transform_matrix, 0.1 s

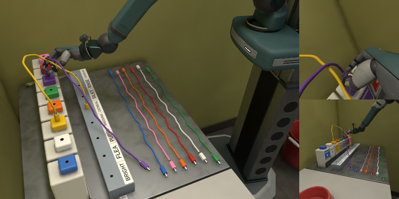R 864 14 205, 72 56 -42, 62 -79 1, 11, tips 15 28 124, 15 65 126, 6 43 72. Base. Camera 636 862 726, -13 -76 -64, -99 16 1
matrix: 0.325 0.618 0.716 0.864 0.262 -0.786 0.559 0.014 0.909 0.006 -0.417 0.205; gripper: 0.011; thumb: 0.015 0.028 0.124; index: 0.015 0.065 0.126; middle: 0.006 0.043 0.072
base: 0.000 0.000 0.000

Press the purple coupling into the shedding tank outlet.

matrix: 0.359 0.628 0.690 0.866 0.289 -0.778 0.558 0.017 0.887 -0.002 -0.461 0.219; middle: 0.006 0.043 0.073
